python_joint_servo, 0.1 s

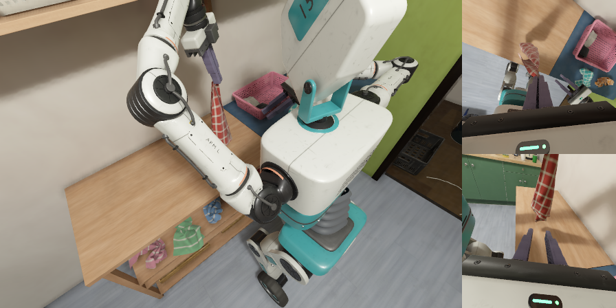R joints 84 93 -84 140 -51 35 -46, 348 -127 212, 29 84 -45, 95 -31 3, 30. L joints 147 19 -110 69 149 -102 82, 399 67 437, -3 -21 -98, 49 -85 17, 2. Torso joints 301. Base. Camera -118 419 773, 54 -38 -75, -66 -75 -9
right.servo_j([1.474, 1.621, -1.462, 2.448, -0.890, 0.614, -0.804])
right.gripper.move(0.030)
left.servo_j([2.565, 0.328, -1.918, 1.210, 2.601, -1.778, 1.431])
left.gripper.move(0.002)
torso.move(0.301)
base.move(0.000, 0.000, 0.000)

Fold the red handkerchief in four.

right.servo_j([1.432, 1.651, -1.524, 2.466, -0.800, 0.516, -0.958])
left.servo_j([2.562, 0.330, -1.922, 1.206, 2.616, -1.772, 1.581])
left.gripper.move(0.005)
